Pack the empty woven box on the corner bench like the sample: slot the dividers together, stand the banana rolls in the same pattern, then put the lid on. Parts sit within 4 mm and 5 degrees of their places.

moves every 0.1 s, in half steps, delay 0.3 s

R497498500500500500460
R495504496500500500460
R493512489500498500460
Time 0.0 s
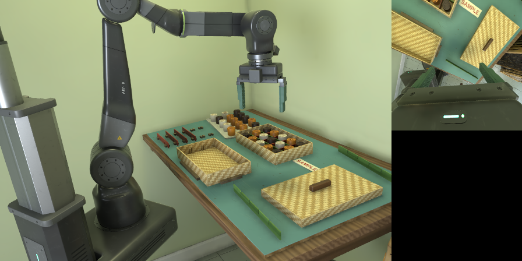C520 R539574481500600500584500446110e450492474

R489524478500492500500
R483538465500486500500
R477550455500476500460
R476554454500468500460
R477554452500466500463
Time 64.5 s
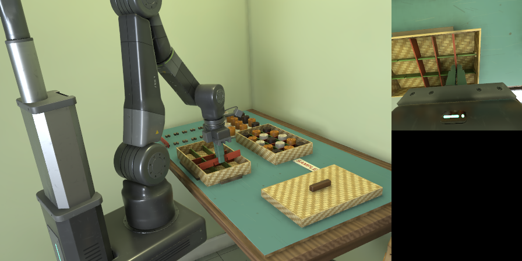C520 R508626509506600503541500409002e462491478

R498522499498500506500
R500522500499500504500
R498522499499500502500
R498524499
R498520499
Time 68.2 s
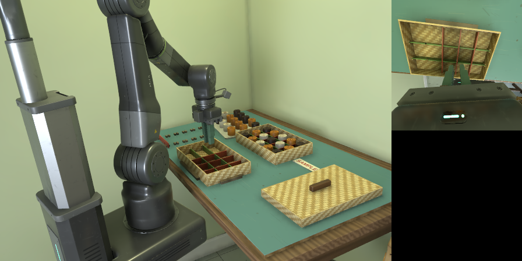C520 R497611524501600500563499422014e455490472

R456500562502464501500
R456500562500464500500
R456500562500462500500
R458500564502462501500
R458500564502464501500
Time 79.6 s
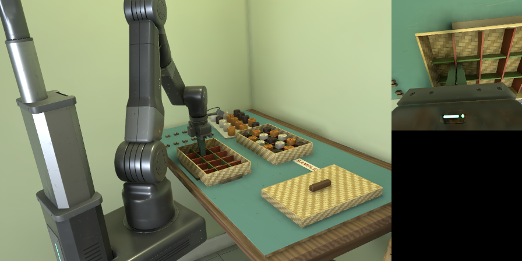C520 R492635546500600500541500409002e463499504

R500506497500500500512
hold
hold
hold
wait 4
R498486499
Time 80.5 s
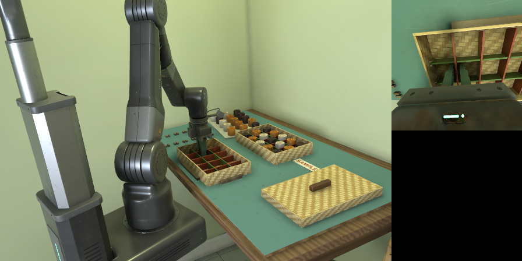C520 R492636546500600500541500409014e464499505

R498468499
R500446497
R500430497
R501434498
R500450500
R500470500
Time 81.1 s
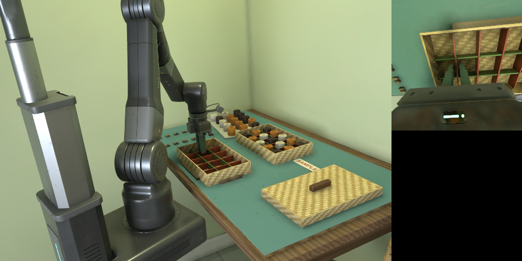C520 R492627545500600500541500409014e461495495

R500484500
hold
hold
R500500497
hold
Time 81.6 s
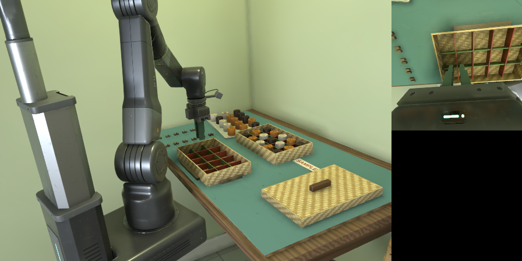C520 R492617546500600500541500409014e459493489

B500501500
B502507497
B505518493
B508531488
B511543484
B514551481
B516556479
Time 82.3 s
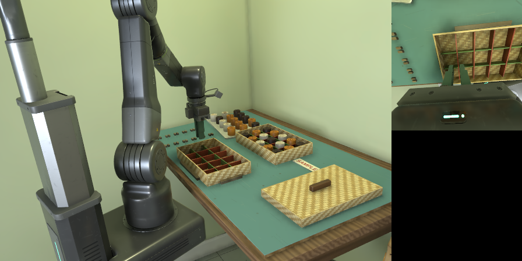C520 R491617549500600500539501408014e456493495

B516557478
B516556478
B515552480
B512546482
B509536486
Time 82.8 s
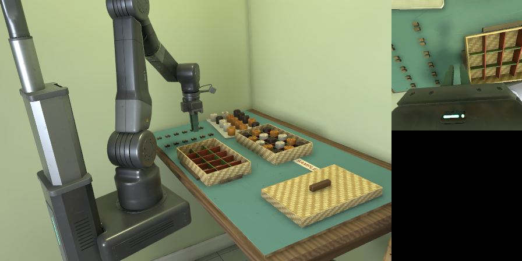C520 R486617573500600500532500405014e447493523

B507524490
B503511495
hold
hold
hold
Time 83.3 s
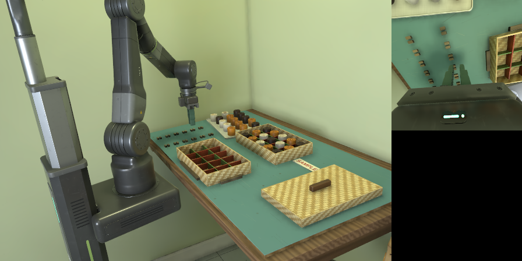C520 R484617590500600500527500404014e443493539

hold
hold
hold
R504490498500500500529
R513482500
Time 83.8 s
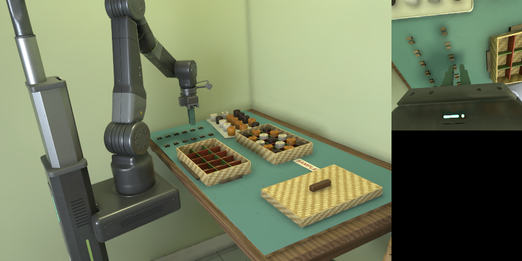C520 R484617589500600500527500404014e443493538

R532480506500502500500
R554480511500506500500
R577482514500508500500
R592486517500510500500
R598492517500514500500
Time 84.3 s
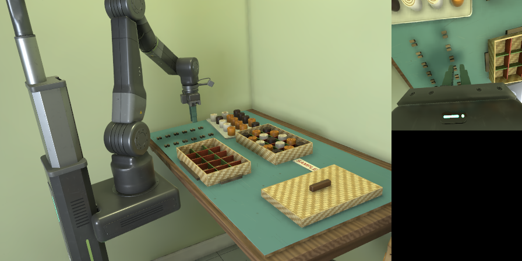C520 R489613591500600500526500403022e445493539

R598496517501514498500
R598498519501512498500
R598500519498512499500
R598504517498514499500
R595510517501514498500
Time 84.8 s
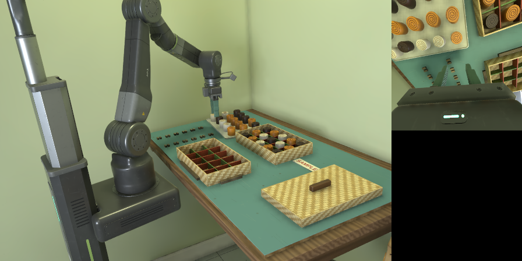C520 R515611596499600501514501401043e459499549

R595520517501514498500
R588528516500512500500
R571540512501510498500
R550548508501506498500
R527542505
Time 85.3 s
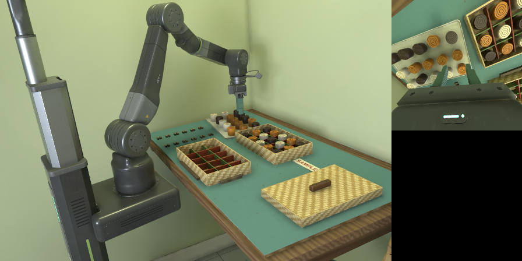C520 R542614602499600500501500400043e477511559

R512530502500502497500
R501518498
R498508499
R498502499
hold
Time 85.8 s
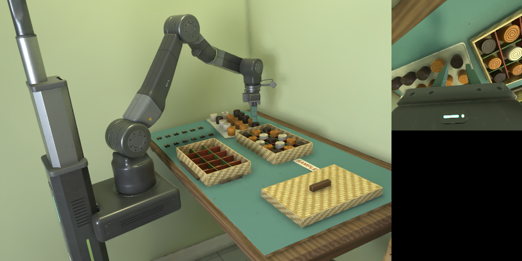C520 R552625604500600500497500400043e484518564

hold
R498508499
R498518499500500500490
R498518499
R498510499
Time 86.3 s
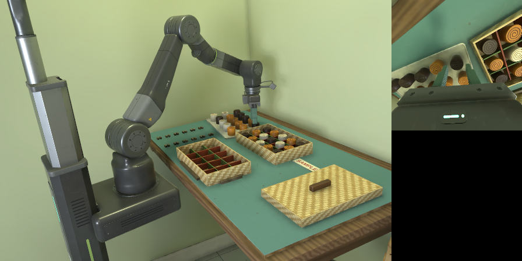C520 R552627604500600500497500400043e485518564

hold
hold
R498498499502500501490
R498498499502500501490
R498500499500500500503
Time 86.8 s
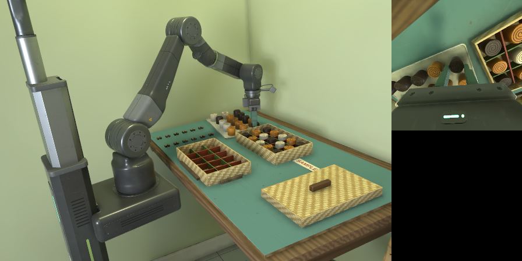C520 R552630604500600500497500400035e486519565

hold
hold
hold
hold
hold
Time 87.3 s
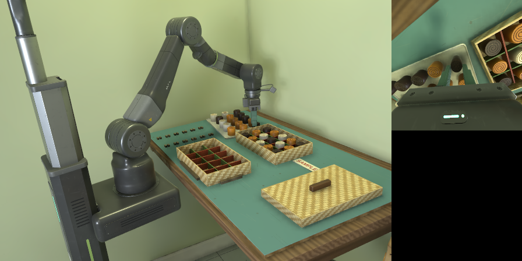C520 R552630604500600500497500400034e486520565

R500486497
R500472497
R498452499
R498436496
R492432478500502500500
R483440455
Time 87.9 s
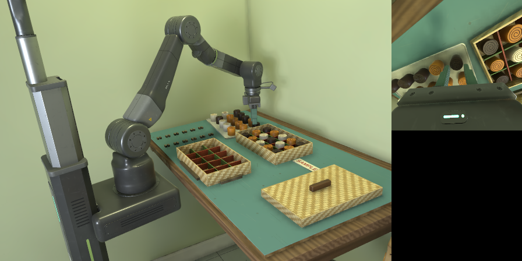C520 R552624604500600500497500400034e484517563

R474454429500506500500
R469468409500510500500
R465480401500510500500
R462488398500510500500
R462494398499512502500
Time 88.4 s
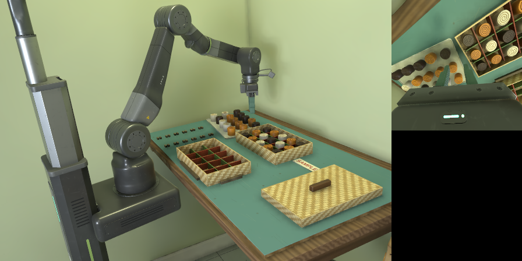C520 R547610589500600501492501400034e476506551

R464498397499512502500
R465500398498512499500
R462498398498512499500
R462498398499510502500
R464498400499510502500
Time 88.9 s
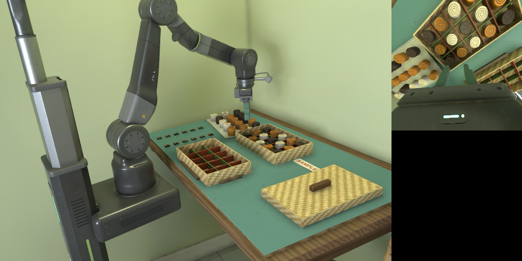C520 R538608561500600501481501402034e466498535

R464500400500512500500
R462502398498512499500
R464506400497512500500
R465512401499510502500
R469522412500508500500
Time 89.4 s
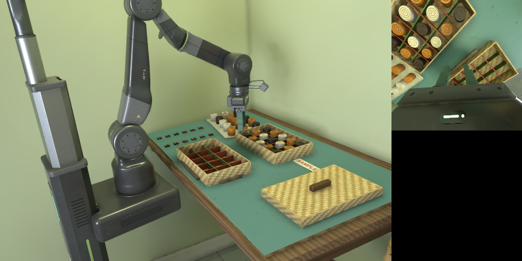C520 R530609535500600501472501404034e458494525

R475530427498506499500
R483534455
R492532478
R498520493
R498510499
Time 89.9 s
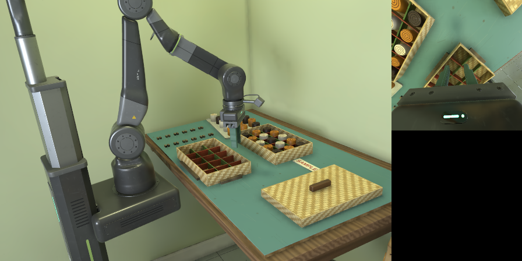C520 R522615511500600501464501407034e455492517

hold
hold
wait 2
R499500502
hold
R497500503
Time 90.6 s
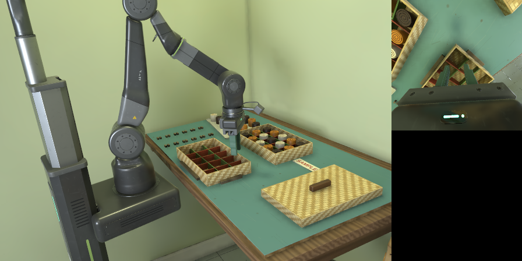C520 R521619510500600500464500407034e458493518

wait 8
R500490503500500500509
R504478511
R512472533
R520472558500502500500
R527476580500504500500
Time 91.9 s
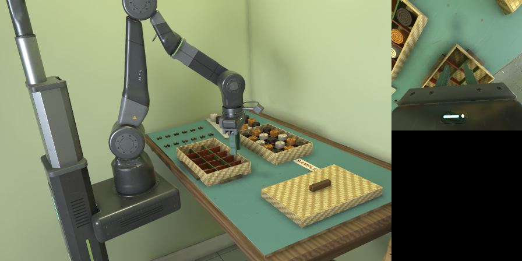C520 R522617511500600500464500407034e456493518

R534484593500504500500
R535492599502504501500
R533496601502504501500
R536498600500506500500
R536498600501506498500
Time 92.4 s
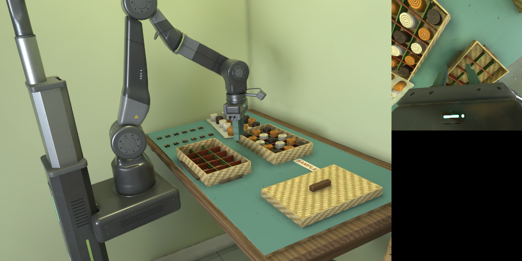C520 R528611530500600500462500408043e459494524

R536500600501504498500
R535500599500504500500
R535500599502506501500
R535500599503506500500
R535502599501504498500
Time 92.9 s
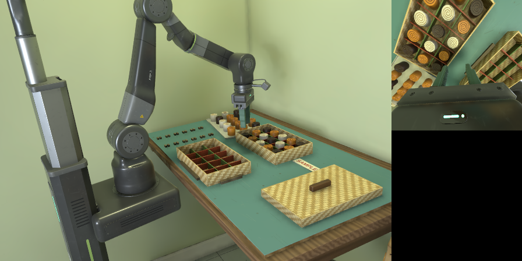C520 R538611559500600499458499409043e468499537

R535506599501504498500
R533516598501506498500
R531526591
R527538577502502501500
R521548559502502501500
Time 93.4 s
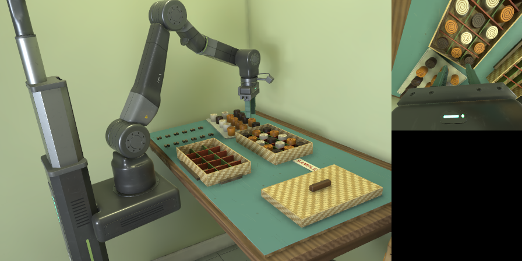C520 R548612587500600499453499412043e478508553

R512546533501502498500
R504536514
R500520503
R498510499
hold
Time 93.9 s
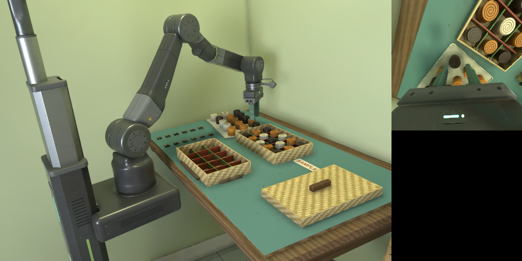C520 R553624604499600499451499413043e485518564

R498500499
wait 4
R498498496
hold
hold
R498498499
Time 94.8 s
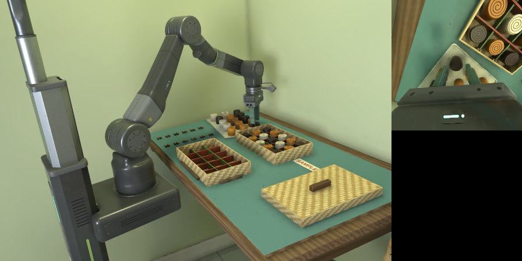C520 R553626604500600500451500413043e485519564

hold
R498500499
R497508503
R498516506500500500489
R497516503
R498510499
hold
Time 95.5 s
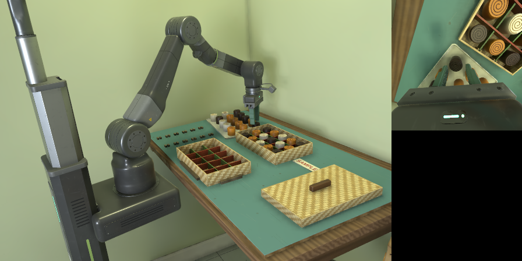C520 R553628605500600500451500413043e486520565

hold
hold
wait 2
R498490499
R498476499
R498450499
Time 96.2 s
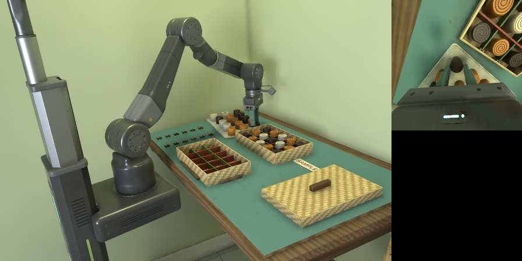C520 R553629605500600500451500413033e486520565

R497432495
R492432475
R483440452
R473454426500498500500
R467468408500496500500
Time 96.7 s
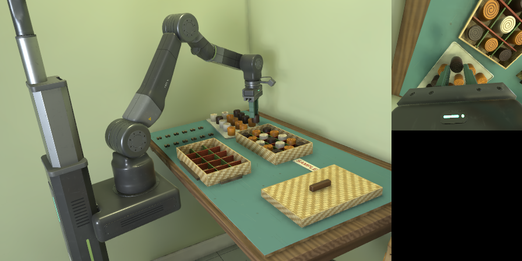C520 R552616603500600500451500413033e482514560

R465480398500494500500
R464490397500494500500
R464496397500494500500
R464498397499496502500
R462498398499496502500
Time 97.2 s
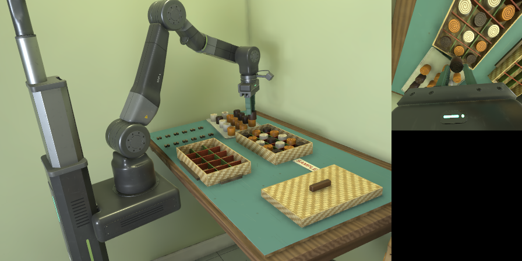C520 R544608578500600501454501411033e472502544

R462498398500494500500
R464498397498494499500
R464498397497496500500
R462500398499496502500
R462502398500494500500
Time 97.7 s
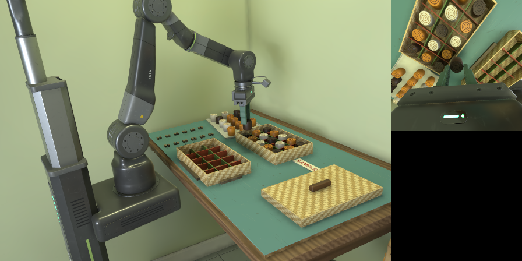C520 R535608549500600501459501409033e462495530

R464506400
R465510401497496500500
R469520409497496500500
R473530426
R483534452
